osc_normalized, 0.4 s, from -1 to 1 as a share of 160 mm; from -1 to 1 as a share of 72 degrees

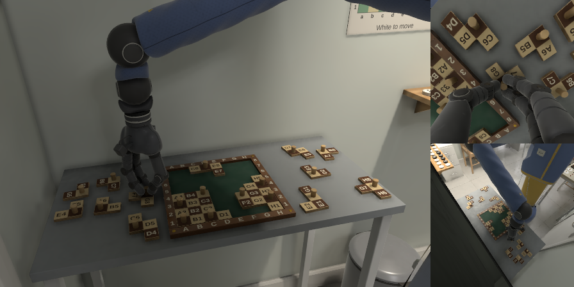R 794 59 34, 0 1 -100, 89 45 0, 2, tips 0 -14 176, 15 10 178, -15 10 178. Camera 96 300 514, 75 -49 -45, -56 -83 -2

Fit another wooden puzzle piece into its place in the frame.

[-0.006, -0.086, 0.212, 0.002, -0.001, 0.069, 1.00, 0.000, 0.000, 0.000, 0.000, 0.000, 0.000, 0.000, 0.000, 0.000]
